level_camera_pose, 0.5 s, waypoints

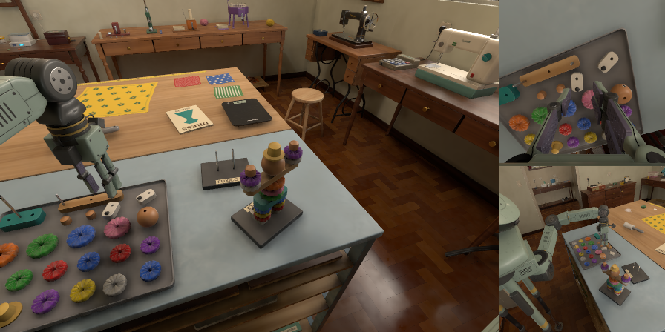R -341 389 392, 1 100 -1, 100 -1 -4, 37. Base. Camera 1338, 0 64 77, 100 0 0
R415597348501600499600499496037 B500500500

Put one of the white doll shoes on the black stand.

R412600349500600500600500498037
